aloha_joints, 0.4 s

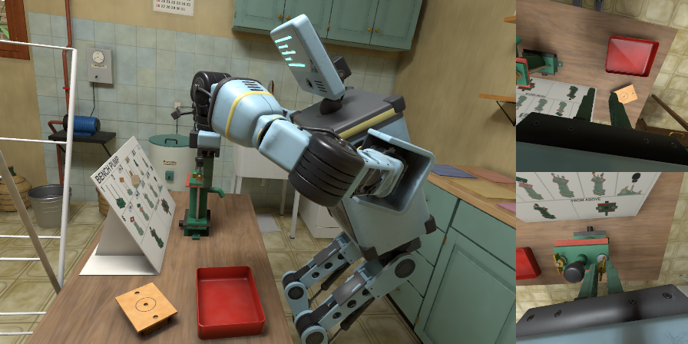R joints 134 19 -87 88 -78 97 -120, 521 -56 240, 0 0 -100, 17 -99 0, 16. L joints 135 46 -82 101 104 -106 -126, 500 241 277, 0 -1 -100, 5 100 -1, 26. Torso joints 356. Base. Camera 512 928 537, -18 -93 -32, -98 15 11
[2.355, 0.809, -1.426, 1.755, 1.812, -1.845, -2.200, 0.24, 2.335, 0.332, -1.519, 1.533, -1.362, 1.700, -2.093, 0.14, 0.356, 0.000, 0.000, 0.000]

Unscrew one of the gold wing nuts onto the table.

[2.353, 0.810, -1.427, 1.756, 1.811, -1.844, -2.200, 0.24, 2.361, 0.330, -1.535, 1.524, -1.338, 1.696, -1.934, 0.00, 0.356, 0.000, 0.000, 0.000]
